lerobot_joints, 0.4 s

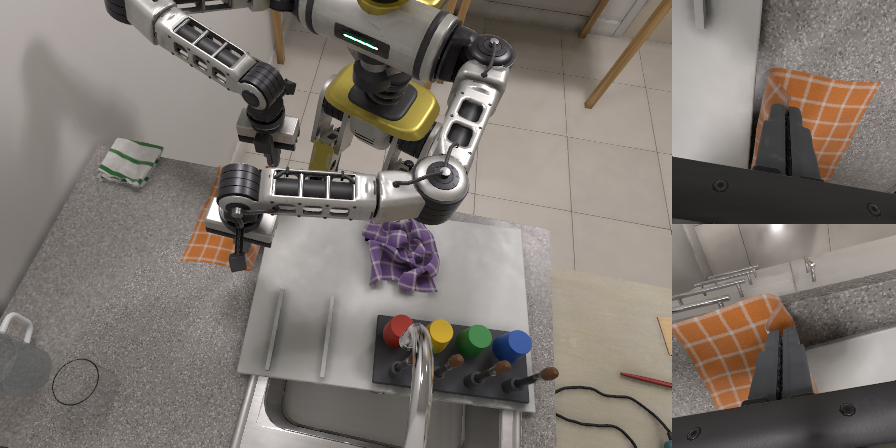R joints 107 31 -103 124 -80 79 -109, 321 -76 253, 0 0 -100, -34 94 0, 1. L joints 92 11 -86 71 92 -86 -101, 518 -4 268, 5 -13 -99, 33 -93 14, 2. Torso joints 429. Base. Camera 730 299 1011, -41 -22 -89, -52 85 3
{"right_j1.pos": 106.6, "right_j2.pos": 31.2, "right_j3.pos": -102.7, "right_j4.pos": 124.4, "right_j5.pos": -80.4, "right_j6.pos": 79.0, "right_j7.pos": -109.1, "right_grip.pos": 1, "left_j1.pos": 91.7, "left_j2.pos": 11.2, "left_j3.pos": -86.3, "left_j4.pos": 70.6, "left_j5.pos": 91.8, "left_j6.pos": -86.5, "left_j7.pos": -100.7, "left_grip.pos": 1, "t1.pos": 429.0, "forward.pos": 0.0, "left.pos": 0.0, "turn_left.pos": 0.0}

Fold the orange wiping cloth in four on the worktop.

{"right_j1.pos": 107.5, "right_j2.pos": 36.3, "right_j3.pos": -103.2, "right_j4.pos": 124.9, "right_j5.pos": -79.9, "right_j6.pos": 80.0, "right_j7.pos": -113.7, "right_grip.pos": 1, "left_j1.pos": 91.9, "left_j2.pos": 6.8, "left_j3.pos": -86.8, "left_j4.pos": 64.9, "left_j5.pos": 92.5, "left_j6.pos": -84.2, "left_j7.pos": -102.2, "left_grip.pos": 0, "t1.pos": 427.8, "forward.pos": 0.0, "left.pos": 0.0, "turn_left.pos": 0.0}
